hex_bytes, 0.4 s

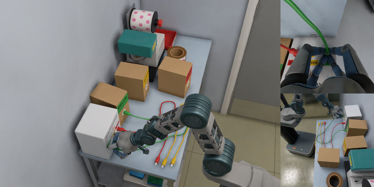R -189 1219 731, -67 71 22, -70 -49 -52, 11, tips 0 -21 155, 21 0 156, 0 9 150, -9 0 150. Camera 2089, -4 75 66, 100 5 0

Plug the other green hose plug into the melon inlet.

7C183C859800800800FFF80086F79F76D80074980077576B89780075D
